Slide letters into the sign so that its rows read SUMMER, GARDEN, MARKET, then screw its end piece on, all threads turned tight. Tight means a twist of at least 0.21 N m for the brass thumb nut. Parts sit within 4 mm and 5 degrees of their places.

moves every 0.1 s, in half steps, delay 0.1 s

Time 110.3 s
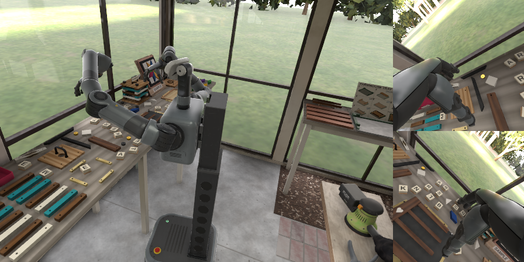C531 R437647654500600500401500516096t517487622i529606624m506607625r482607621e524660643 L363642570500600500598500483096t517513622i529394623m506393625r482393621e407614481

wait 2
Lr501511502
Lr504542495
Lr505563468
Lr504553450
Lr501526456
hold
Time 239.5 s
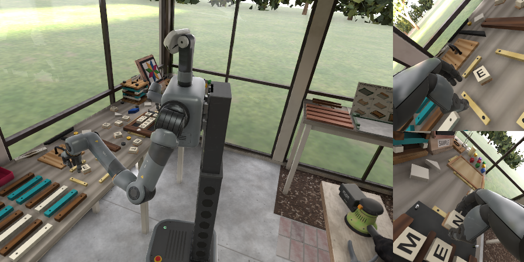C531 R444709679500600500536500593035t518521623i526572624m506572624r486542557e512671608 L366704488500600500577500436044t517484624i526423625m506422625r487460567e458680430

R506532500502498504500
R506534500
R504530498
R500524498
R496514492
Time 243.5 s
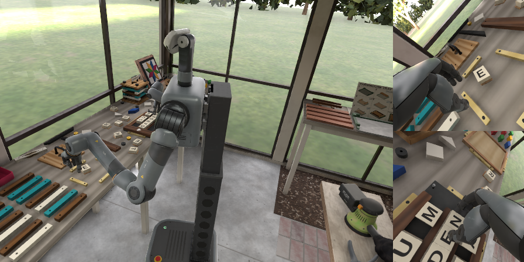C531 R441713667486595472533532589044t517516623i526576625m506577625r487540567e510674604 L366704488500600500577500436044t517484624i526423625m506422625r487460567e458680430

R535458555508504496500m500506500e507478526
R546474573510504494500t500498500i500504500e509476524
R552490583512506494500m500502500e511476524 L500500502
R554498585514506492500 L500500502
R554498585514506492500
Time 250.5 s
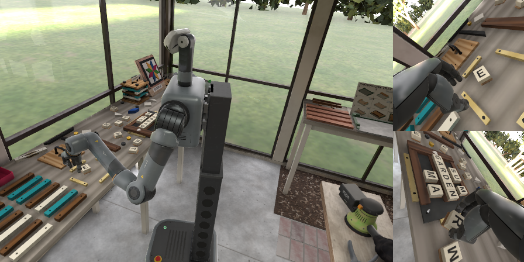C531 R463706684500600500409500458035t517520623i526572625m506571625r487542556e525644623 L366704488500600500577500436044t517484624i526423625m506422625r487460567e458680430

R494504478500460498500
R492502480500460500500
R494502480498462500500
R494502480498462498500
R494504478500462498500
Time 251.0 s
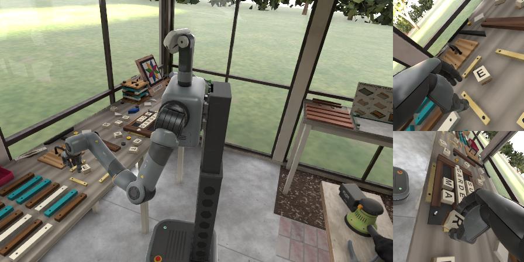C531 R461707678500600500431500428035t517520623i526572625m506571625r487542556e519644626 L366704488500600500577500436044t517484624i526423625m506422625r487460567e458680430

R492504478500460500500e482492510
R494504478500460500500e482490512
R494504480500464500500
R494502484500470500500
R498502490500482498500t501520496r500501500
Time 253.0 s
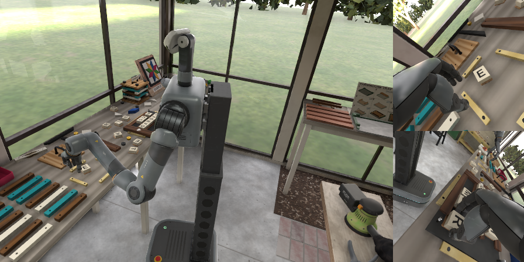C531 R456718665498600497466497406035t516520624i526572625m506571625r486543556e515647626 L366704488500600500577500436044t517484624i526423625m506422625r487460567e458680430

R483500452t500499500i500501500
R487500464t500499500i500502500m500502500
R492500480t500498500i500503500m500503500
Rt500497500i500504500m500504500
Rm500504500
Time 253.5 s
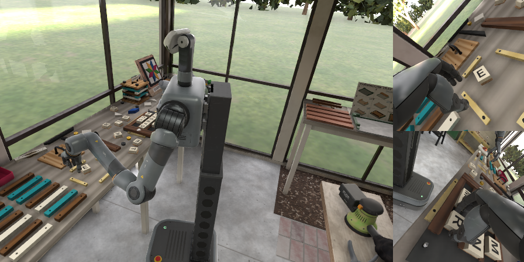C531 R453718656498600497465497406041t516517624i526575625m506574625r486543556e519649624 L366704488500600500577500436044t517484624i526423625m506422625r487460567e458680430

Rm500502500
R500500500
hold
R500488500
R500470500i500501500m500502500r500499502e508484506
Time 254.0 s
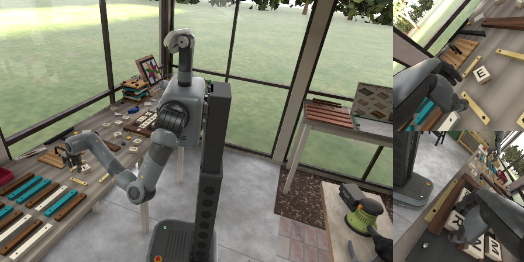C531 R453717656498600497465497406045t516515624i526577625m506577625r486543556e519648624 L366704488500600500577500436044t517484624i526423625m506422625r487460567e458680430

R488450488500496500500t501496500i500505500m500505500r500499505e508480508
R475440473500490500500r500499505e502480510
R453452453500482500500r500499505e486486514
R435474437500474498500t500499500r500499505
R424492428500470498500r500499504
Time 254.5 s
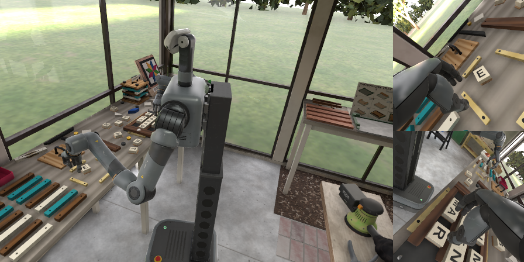C531 R443705647499600498478497403054t517511624i527581625m506582625r487541563e517644627 L366704488500600500577500436044t517484624i526423625m506422625r487460567e458680430

R422498428500470500500r500499503
R424500426500470500500
R426500426500468500500r500500501
R424500426500468500500
R424500426502470500500
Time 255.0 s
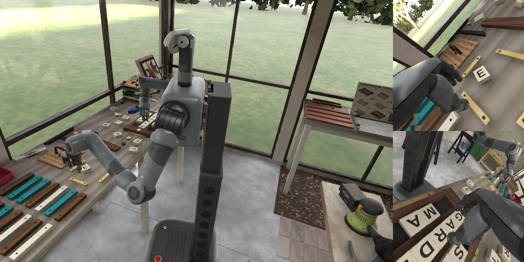C531 R424705630500600498504498400054t517511624i527581625m506582625r487540566e504647629 L366704488500600500577500436044t517484624i526423625m506422625r487460567e458680430

R424502426502470502500
R424506426500470502500
R424508428500470500500
R424510428500470500500
R424512426502470502500e407510470
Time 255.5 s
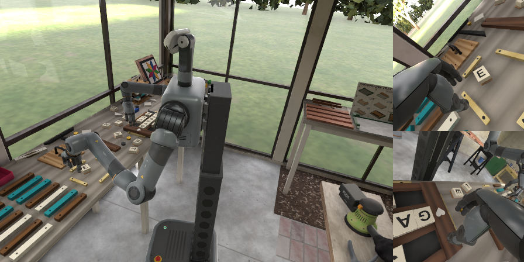C531 R401707608501600499535499406054t517511624i527582625m506582625r487540566e476653625 L366704488500600500577500436044t517484624i526423625m506422625r487460567e458680430

R424512426502472502500e407494470
R435510439502476502500e417492470
R451508455500480502500
R473506471500488502500
hold
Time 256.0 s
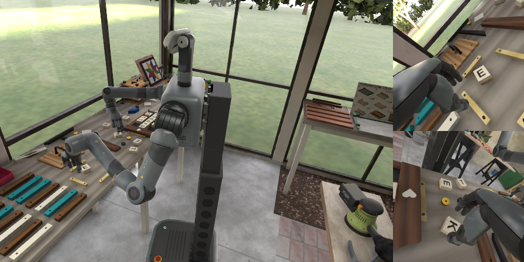C531 R386709593500600500554500416054t517511624i527582625m506582625r487540566e457653618 L365704488500600500577500436044t517484624i526423625m506422625r487460567e458680430

R500500500500500500500
hold
hold
R500514498500498500500
R500526498500496500500
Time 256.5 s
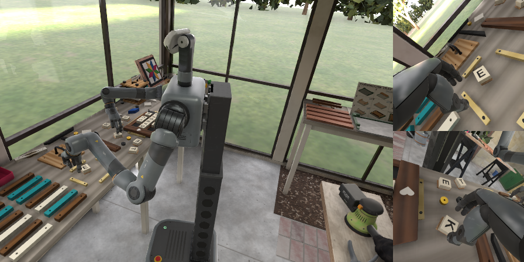C531 R386711593500600500554500416054t517511624i527582625m506582625r487540566e456653617 L366704488500600500577500436044t517484624i526423625m506422625r487460567e458680430

R502534498
R502534500t500503500i500497500m500497500
R502532500t500505500i500495500m500495500
R500526500t500505500m500495500
R500514500t500505500i500495500m500494500
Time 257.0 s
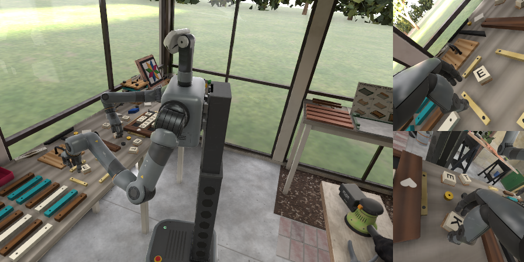C531 R386718593500600500555500417047t517514624i526578625m506578625r487540566e455655615 L366704488500600500577500436044t517484624i526423625m506422625r487460567e458680430

R500504500t500504500i500495500m500495500
Rt500504500i500495500m500494500
Rt500504500i500495500m500494500
Rt500499500i500495500m500499500
Rt500504499i500498500m500498499
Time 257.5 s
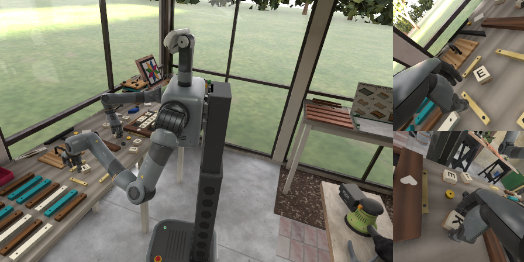C531 R386720593500600500555500417037t517518624i526572625m506572625r487540566e455656614 L366704488500600500577500436044t517484624i526423625m506422625r487460567e458680430

R500496500t501513498i500496499m500495498r500500498
R500480500t502521496i500493498m500492497r500500497
R502460500t502521496i499491498m500491497
R512440510500504500500t502521496i499489498m500489497r500500497
R527432527500510500500r500500497e535466545
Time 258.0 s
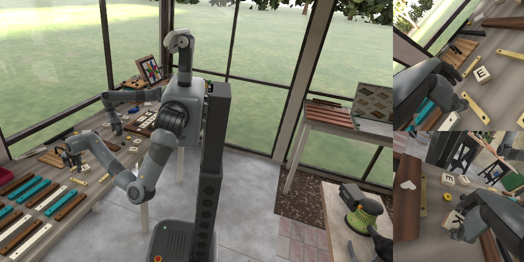C531 R387712594500600500554500416035t517520624i526571625m506571625r487540563e457654617 L365704488500600500577500436044t517484624i526423625m506422625r487460567e458680430

R549450553500518500500e561454559
R566474571498526500500t501520495r500500497e581458558
R576492582498530500500
R576498584500528500500
R576500582500528500500r500501498
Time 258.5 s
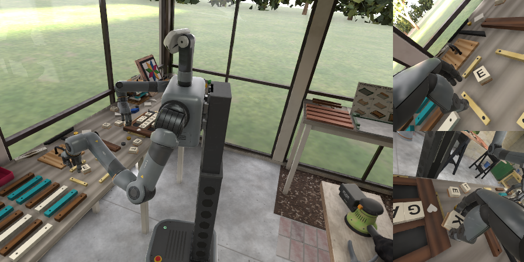C531 R404705612500600500534500406035t516520624i526571625m506571625r487541559e478643631 L366704488500600500577500436044t517484624i526423625m506422625r487460567e458680430

R574500582500528500500
R574500582500528498500
R574500582500528498500t502520495r500501498e572476508
R576500584500528500500
R576502584500528500500
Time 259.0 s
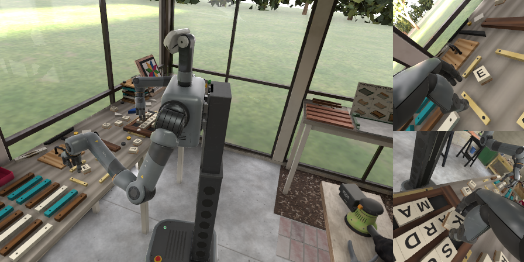C531 R424705634500600500508500400035t516520623i526571625m506571625r487542557e499635634 L366704488500600500577500436044t517484624i526423625m506422625r487460567e458680430

R574502584500528500500
R574506582500528500500
R574508582500528498500
R574508582500528498500
R574508584502526500500
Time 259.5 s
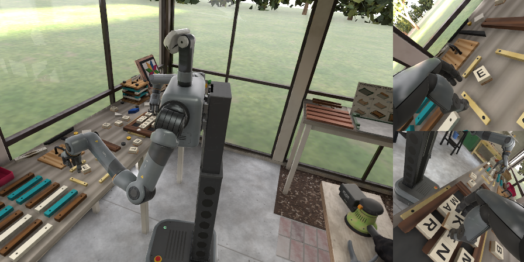C531 R445706657500600499481499402035t516520623i526571625m506571625r486542556e512632633 L366704488500600500577500436044t517484624i526423625m506422625r487460567e458680430

R574510582502526500500
R561508567500522498500e506498498
R545506549500516498500
R521502526502508498500
hold
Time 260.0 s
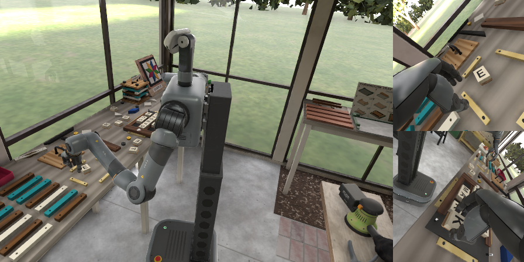C531 R459708672500600499465499406035t516520623i526571625m506571625r486542556e515632632 L366704488500600500577500436044t517484624i526423625m506422625r487460567e458680430

hold
hold
R500512500498500498500
R500526500496500498500
R498534500496500498500
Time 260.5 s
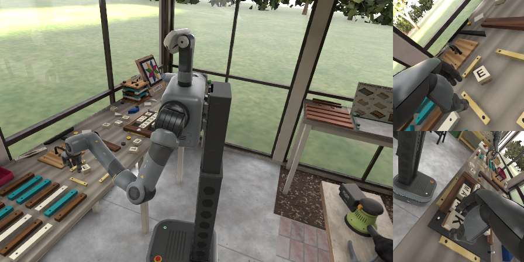C531 R459711672501600498465499406035t516520623i526571625m506571625r486542556e513634632 L366704488500600500577500436044t517484624i526423625m506422625r487460567e458680430

R498536500496500498500t503520496r500501500
R498532500
R500524498
R498514490
R494504482
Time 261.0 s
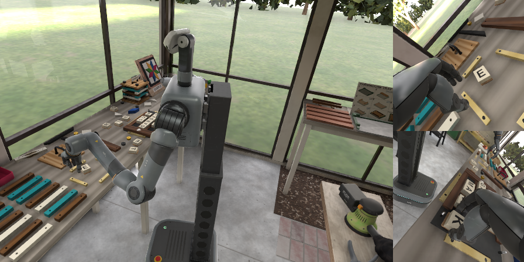C531 R458718671502600496465497406035t517520624i526571625m506570625r486543556e509638632 L366704488500600500577500436044t517484624i526423625m506422625r487460567e458680430

R491502470
R487502462t501516497i499493498m500493498
R481502452t500505499i500498499m500498499e524490497
R479502444t500499500i500501500m500501500e526488497
R483502450t500499500i500501500
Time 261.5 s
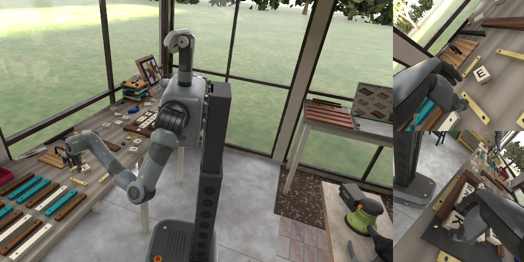C531 R454718661502600497465498407037t517518623i526571625m506571625r486543556e515636630 L366704488500600500577500436044t517484624i526423625m506422625r487460567e458680430

R487500462t500499500i500502500m500502500
R492500478t500499500i500503500m500503500
Rt500497500i500504500m500505500
Rm500505500
Ri500502500m500503500
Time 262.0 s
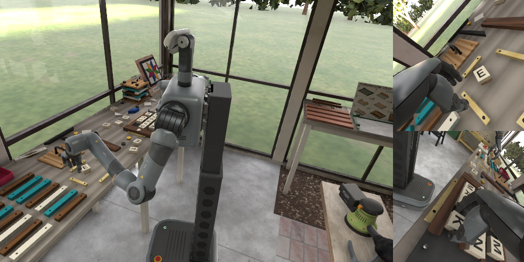C531 R452718656502600497465498407044t517515624i526575625m506576625r486543556e517636630 L366704488500600500577500436044t517484624i526423625m506422625r487460567e458680430

Rt501500500m500501500
Rm500499500
R500498500t500501500
R500482500i500502500m500501500r500499502
R500464498500498500500t500499500i500504500m500504500r500498506
R494446484500492500500t500496500i501506500m500506500r500497506
R487438466500482500500r500498507
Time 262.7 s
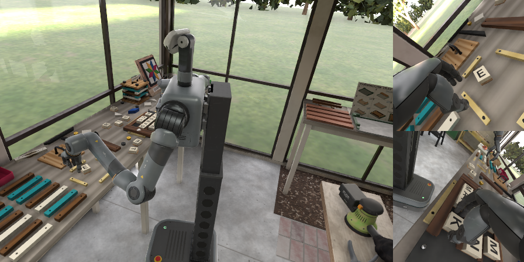C531 R452713656502600497466498406048t517514624i526579625m506578625r487542560e519633630 L366704488500600500577500436044t517484624i526423625m506422625r487460567e458680430

R479454446500472500500r500499505e500476506
R476480431498466500500t500499500e490482508
R474494427498462500500r500500502
R472500427500462500500
R472500427500462500500
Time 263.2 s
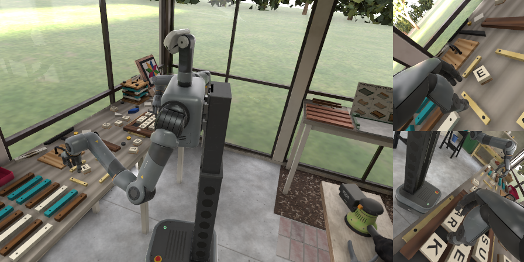C531 R446705640503600498494498400054t517511624i527582625m506582625r487540566e517629632 L366704488500600500577500436044t517484624i526423625m506422625r487460567e458680430

R474500425500462502500
R474498425500462502500e466498509
R474500427500462500500e460494511
R474500429500462500500
R474500427500464502500
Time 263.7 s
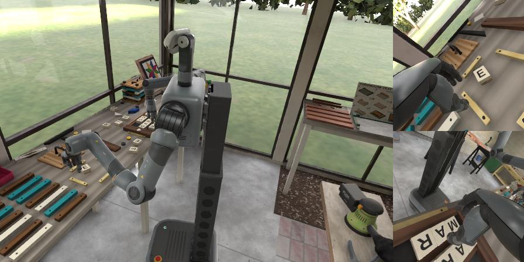C531 R439705622502600500526499403055t517511624i527582625m506582625r487540567e509628634 L366704488500600500577500436044t517484624i526423625m506422625r487460567e458680430

R474502427498464502500
R474504427498462502500
R474506427500462500500
R472506427500462500500
R472508425500462502500
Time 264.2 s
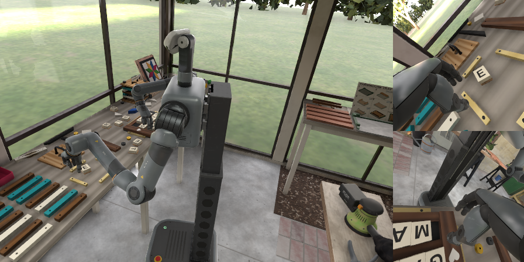C531 R431706600502600500561499420055t517511624i527582625m506582625r487540567e493637634 L366704488500600500577500436044t517484624i526423625m506422625r487460567e458680430

R472510427498462502500
R474510427498462500500
R474510427500464500500
R475510435500468502500e439524477
R481510448500474502500e444504485
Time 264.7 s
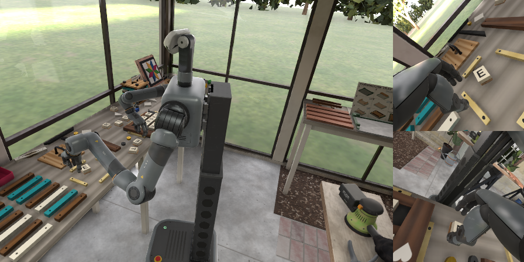C531 R423709581501600500584500446055t517511624i527582625m506582625r487540567e477648628 L366704488500600500577500436044t517484624i526423625m506422625r487460567e458680430

R489506470500484500500e464496493
R496502490498494500500
hold
hold
hold
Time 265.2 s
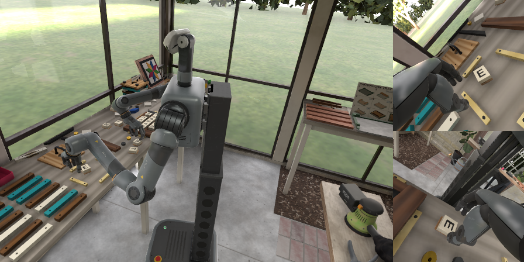C531 R421710576500600500589500455055t517511624i527582625m506582625r487540567e472648627 L366704488500600500577500436044t517484624i526423625m506422625r487460567e458680430

R502512502500498500500
R502524502
R502532502500498500500
R500536502t500503500i500497500m500497500
R500532502t500505500i500495500m500495500
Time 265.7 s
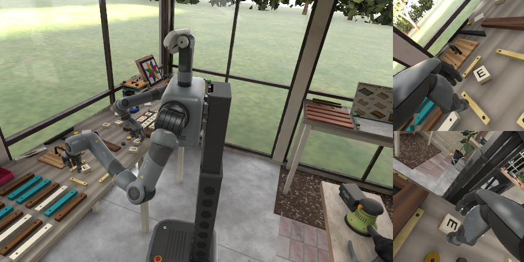C531 R422715576500600500590500457054t517511624i527582625m506582625r487540567e472650626 L366704488500600500577500436044t517484624i526423625m506422625r487460567e458680430

R500526500t500505500m500495500
R502514500t500505500i500495500m500495500
Rt500504500i500495500m500495500
R500500500t500504500i500495500m500495500
Rt500504500i500495500m500495500
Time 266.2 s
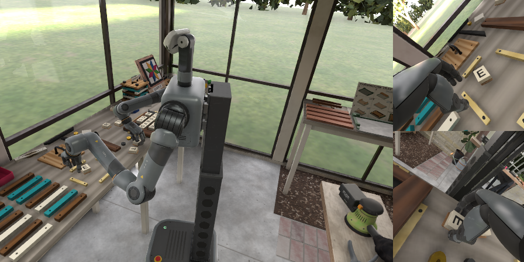C531 R422719576500600500590500456041t517517624i526576625m506575625r487540567e472651625 L366704488500600500577500436044t517484624i526423625m506422625r487460567e458680430

Rt499500500i500495500m500495500
Rt500502500i500499500m500498500
R500496500t501511498i500496499m500496498r500500498
R500480500t502519496i500494498m500494497r500500497
R500460502t502521495i499492498m500492497
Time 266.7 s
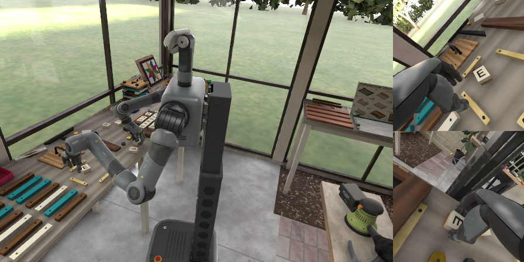C531 R422719576500600500590500456036t517519624i526572625m506571625r487540566e472651626 L366704488500600500577500436044t517484624i526423625m506422625r487460567e458680430

R506440514500506500500t501520495i499490498m500490497r500500497
R513432532500516500500t501519496r500500497
R523450557500526500500
R532476577500534500500r500500497
R534492587500540500500
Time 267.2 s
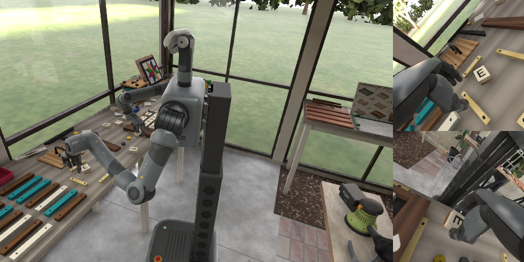C531 R425705585500600500583501444035t517520623i526572624m506572624r487540561e482638633 L366704488500600500577500436044t517484624i526423625m506422625r487460567e458680430

R534496589500540500500
R534498589500538500500r500501498
R534500587500538500500e556434509
R532500587500540500500e550444503
R532500589500540498500r500501499e540448501
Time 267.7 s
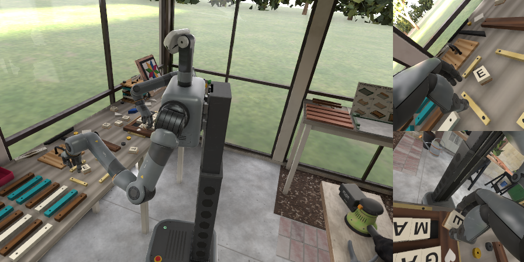C531 R434705606500600500560500420035t517520623i526572624m506571624r487541558e496623637 L366704488500600500577500436044t517484624i526423625m506422625r487460567e458680430

R534500591502538498500e536454497 Le502498500
R534502589502538500500
R534502587500538500500r500501499
R534502589500538500500
R534504589502538500500e532508495
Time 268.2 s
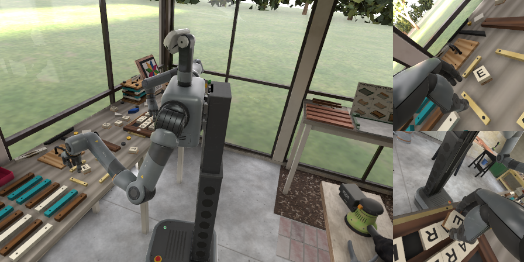C531 R443705632500600500524500403035t517520623i526572624m506571624r487542557e508614635 L366704488500600500577500436044t517484624i526423625m506422625r487460567e458680430

R534506589502538500500e526508497
R534508589500540500500e518510496
R532508591500540500500
R534508591502540498500
R532508589502538498500
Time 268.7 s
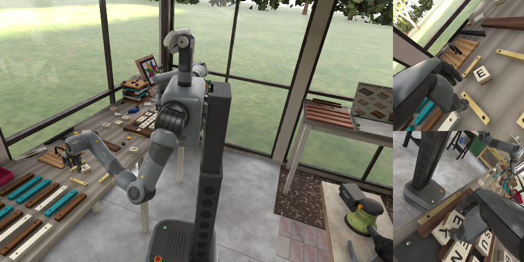C531 R453707657500600499487499401035t517520623i526572624m506571624r486543557e513619634 L366704488500600500577500436044t517484624i526423625m506422625r487460567e458680430

R528506577502532500500
R523506559502526500500e494514500
R513504532502514500500e492502502
Re498498500
hold
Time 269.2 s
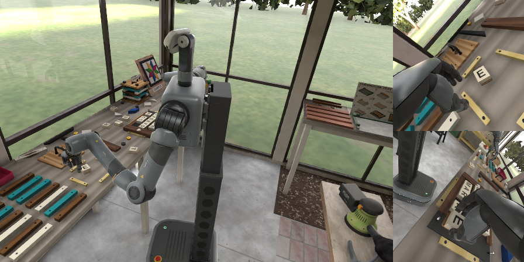C531 R459709672500600500465500406035t517520623i526572624m506571624r486543557e511622634 L366704488500600500577500436044t517484624i526423625m506422625r487460567e458680430

hold
R500512500498500498500
R500526502496498496500
R500534502t503520496
R498534500498500498500
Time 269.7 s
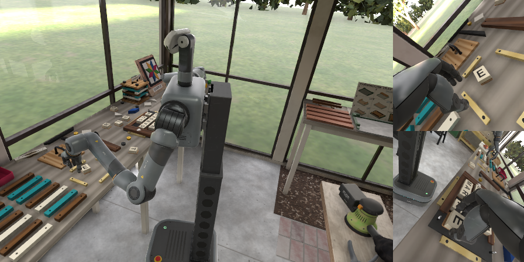C531 R459712672502600498466499406035t517520623i526572624m506571624r486543557e509627634 L366704488500600500577500436044t517484624i526423625m506422625r487460567e458680430

R500528498
R500522498
R496514490
R492506478t501515497i499492498m500493498
R487500462t500505499i500497499m500498499
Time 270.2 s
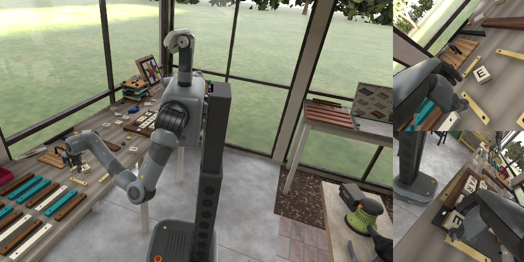C531 R458718670502600498466499406035t518520624i526572624m506571624r486543557e508630634 L366704488500600500577500436044t517484624i526423625m506422625r487460567e458680430

R481500448t500499500i500501500m500501500e518476502
R481500448t500499500i500502500m500502500
R485500456t500499500i500502500m500502500
R493500474t500499500i500503500m500503500
R498500490498500500500t500497500i500503500m500504500
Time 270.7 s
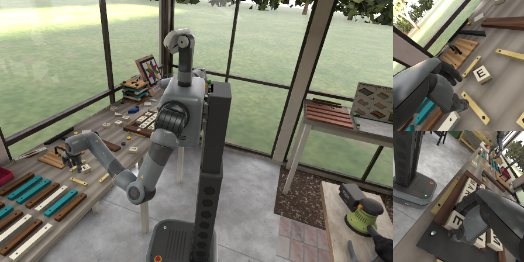C531 R454718659503600498465499406039t517518624i526574624m506573624r486543557e513625634 L366704488500600500577500436044t517484624i526423625m506422625r487460567e458680430

hold
Rt500499500m500502500
R498496500
R498482498
R498464496t500498500i500503500m500504500r500499502
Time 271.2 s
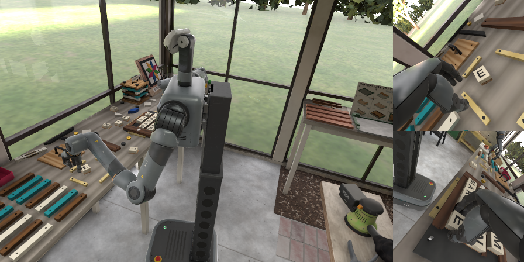C531 R453718658503600497465498406044t517516624i526576624m506576624r486543557e513625634 L366704488500600500577500436044t517484624i526423625m506422625r487460567e458680430

R494448484500496500500t500495500i501505500m500506500r500499505
R485442464500494500500t500496500r500499505
R471456435500490500500i500503500r500499505e508458500
R460476415500484500500r500499505e498472500
R456492407500480500500r500499505e488480502
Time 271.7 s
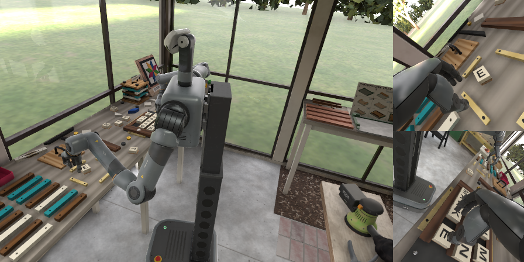C531 R449705649503600498471499404053t517512624i527581624m506582624r487541563e515615634 L366704488500600500577500436044t517484624i526423625m506422625r487460567e458680430

R454498405500480502500e480488506
R454500405500476502500e468488507
R454500407498472502500e454488509
R454500409498470502500
R456498409500468500500
